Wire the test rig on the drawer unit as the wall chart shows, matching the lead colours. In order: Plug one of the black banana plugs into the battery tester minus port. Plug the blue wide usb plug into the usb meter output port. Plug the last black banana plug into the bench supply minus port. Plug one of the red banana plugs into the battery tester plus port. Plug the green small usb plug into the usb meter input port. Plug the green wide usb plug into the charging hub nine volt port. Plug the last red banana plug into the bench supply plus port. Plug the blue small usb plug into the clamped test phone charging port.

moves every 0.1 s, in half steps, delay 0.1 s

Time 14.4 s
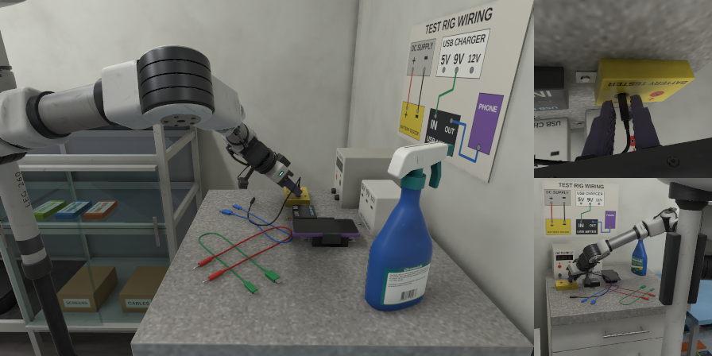C520 R525583458564571530458499591019e474506357

R455438483520510538500
R454436485526516555500e477476442
R453434482527520564508e480492445
R450436481523524569500e486508452
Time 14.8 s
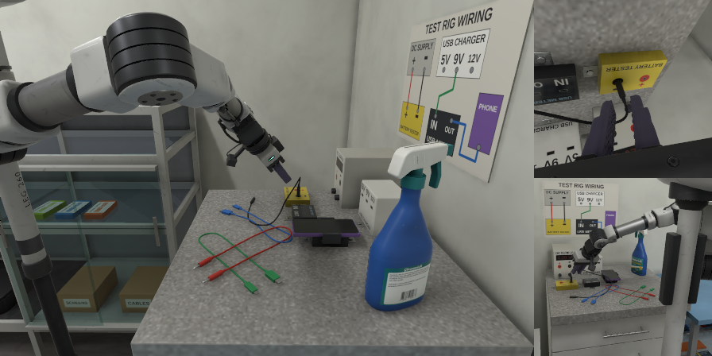C520 R516570454545582536470476592019e470500346

R442442478520524572500e489516457
R430462469515524572500e492526460
R423486462509526572500
R421514461504526572500
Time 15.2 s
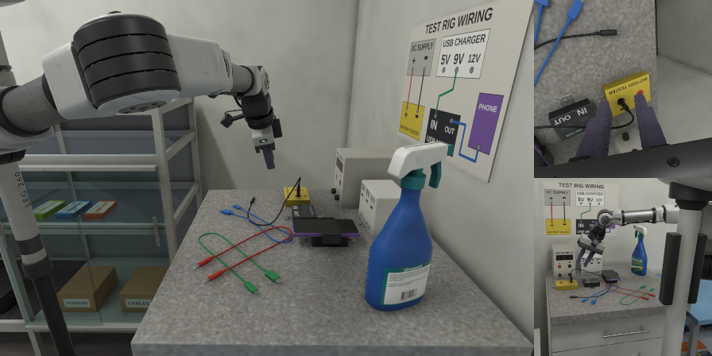C520 R503560449509590542502458591027e468504337

R427536466500526573500
R438556472494524573500
R447566476487524572500
R456572481483522573500
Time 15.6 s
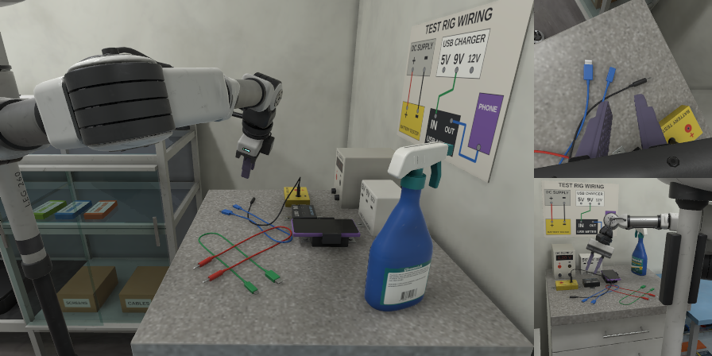C520 R489568442472586542537470588027e469516335

R463570484481520568500
R476558491485512546500
R489542496491506522500
R498520499
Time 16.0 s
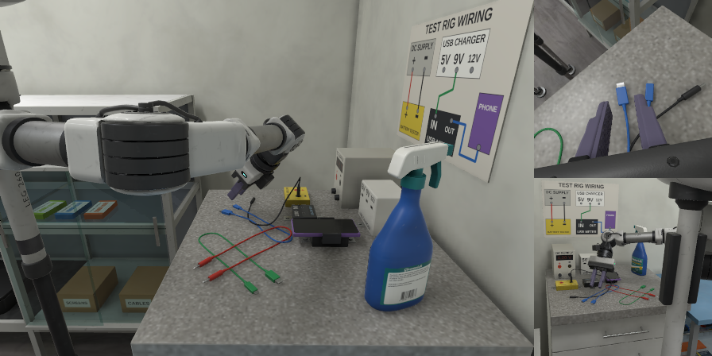C520 R483581439444574538554498584027e472527339

R500508500
hold
hold
R483516511500498500500
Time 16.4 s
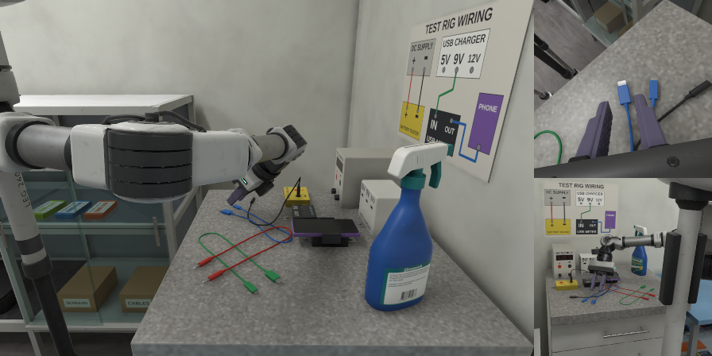C520 R483583439443573538555499584027e472528339

R466532521e506508513
R466540521500498500500
R480536512
R490530505
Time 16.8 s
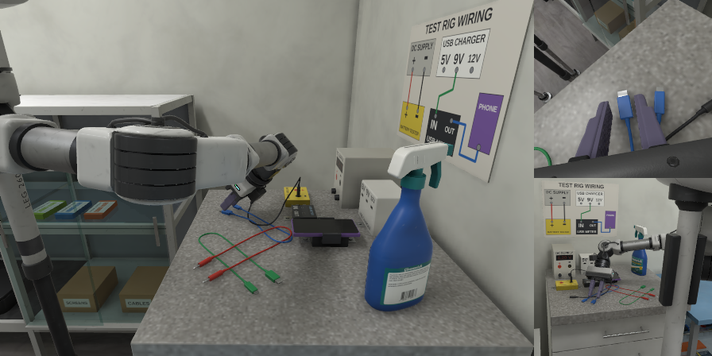C520 R478590442443573537554499584027e472530341

R494526504
R497514503
hold
R500504500500500500474
hold
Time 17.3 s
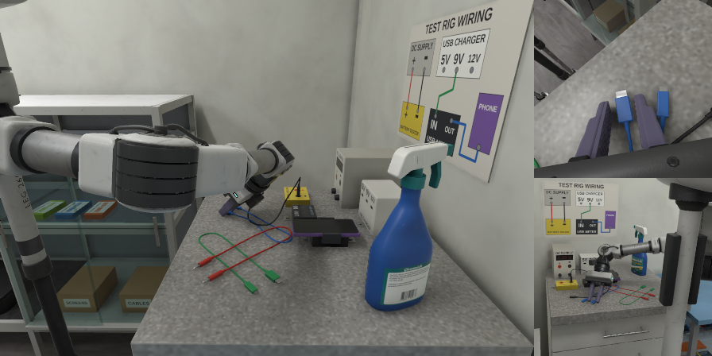C520 R477593443443573537554499584027e472532341

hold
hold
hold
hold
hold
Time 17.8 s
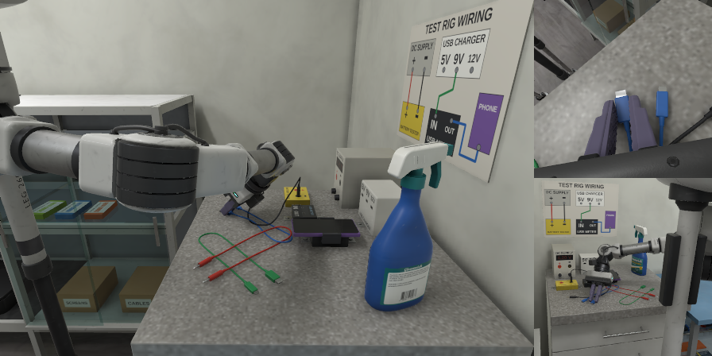C520 R477593443443573537554499584015e472532341

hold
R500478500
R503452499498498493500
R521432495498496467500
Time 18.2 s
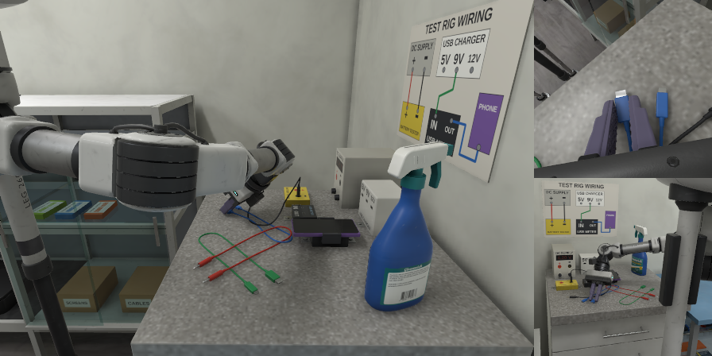C520 R477588443444574537553498584015e472529340

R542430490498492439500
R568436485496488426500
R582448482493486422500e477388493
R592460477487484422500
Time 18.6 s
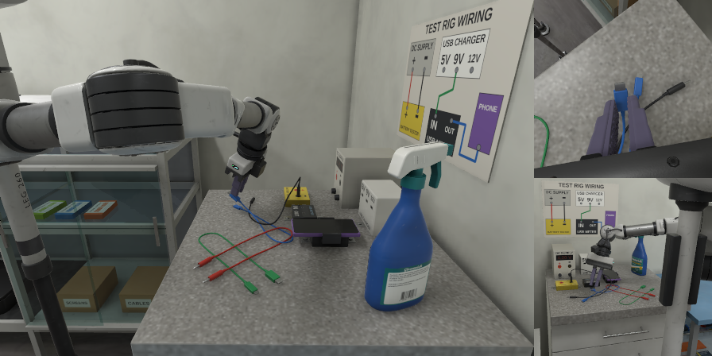C520 R489576440482593531541478588000e469508338

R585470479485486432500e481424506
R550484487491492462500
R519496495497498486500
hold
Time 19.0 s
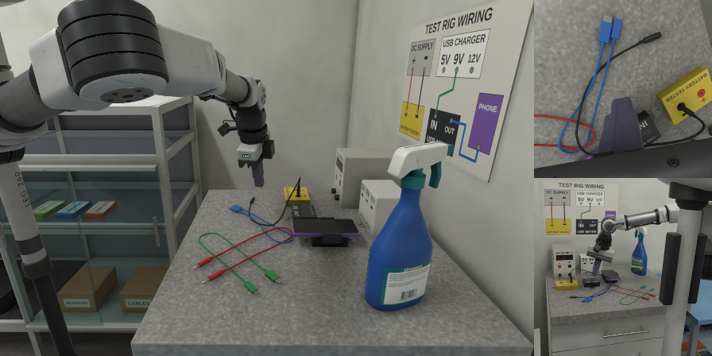C520 R500572438510596525528473592000e466499338

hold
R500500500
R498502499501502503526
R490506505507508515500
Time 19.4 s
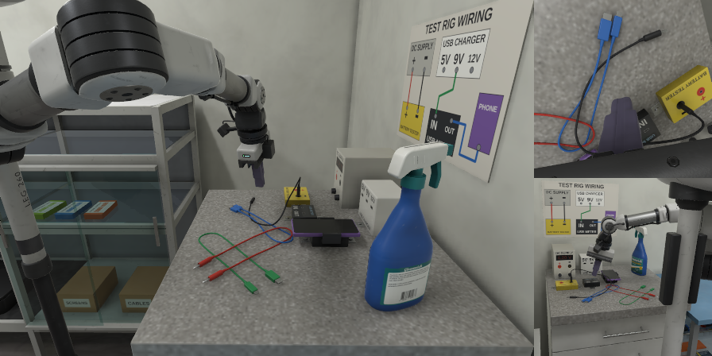C520 R500572437510596525528473592000e466498338

R479512509514514531500
R470518512517522545500
R465520512518526554500
R463520512517526558500
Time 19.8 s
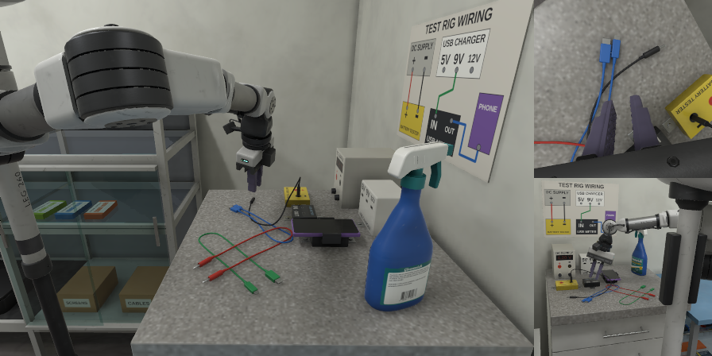C520 R495575440487593535548475584026e468509336

R465522512513524561500
R468524511511524562500
R473524509508520559500
R483524504504514540500
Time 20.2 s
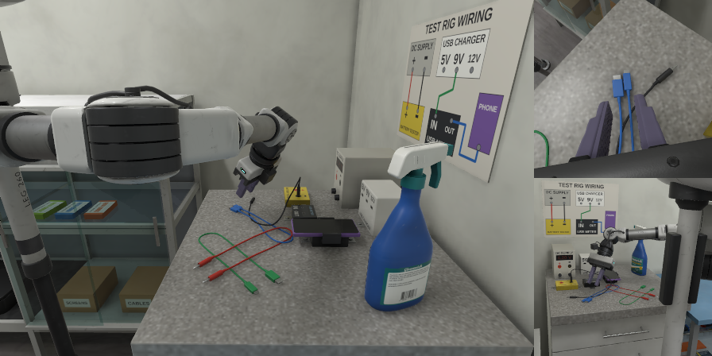C520 R489579441457577547568494573026e470525335

R492524503501506520500
R497516501
hold
hold
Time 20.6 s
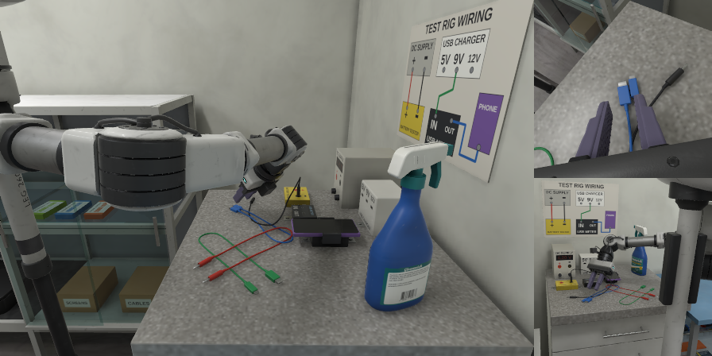C520 R488583442452573548570500571026e470529336

hold
R475510510
R453518516
R449528517
R463528512e499506497
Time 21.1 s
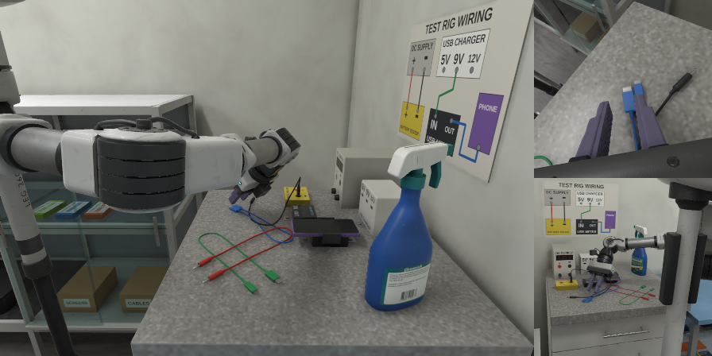C520 R482585444452573548570500571026e470530335

R481526505e500504500
R493516502
R500512500
R500512500
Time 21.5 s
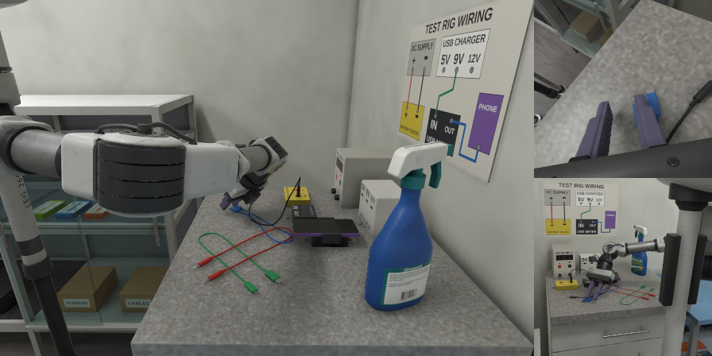C520 R478590445452573548570499571026e470531335

hold
hold
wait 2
R497502497
R494502493
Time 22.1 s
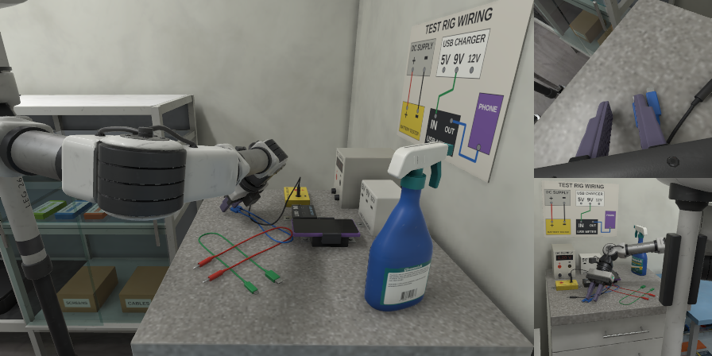C520 R478591445452573548570499571026e470532335

R491502490
R489504489
R489504489
R489504489
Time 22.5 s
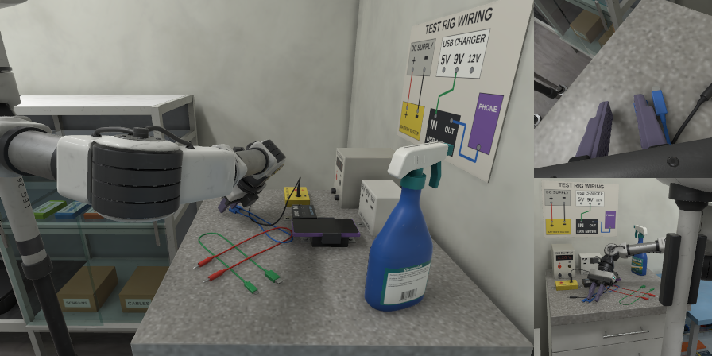C520 R476591443452573549571499571026e469531333

R489502489
R491502490
R494504493
R499500497
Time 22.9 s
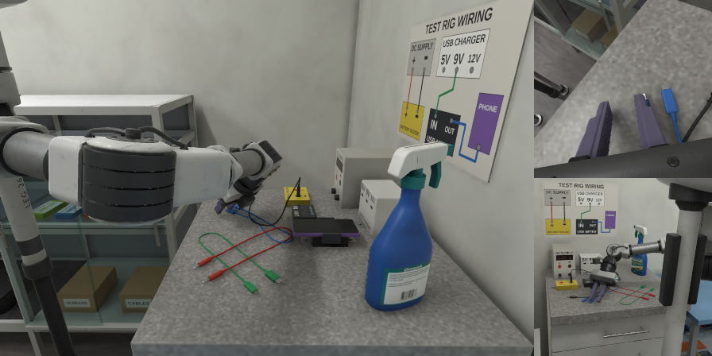C520 R475591441452573549571499571026e468531331

R501480496
R508458497
R523452490
R538462485
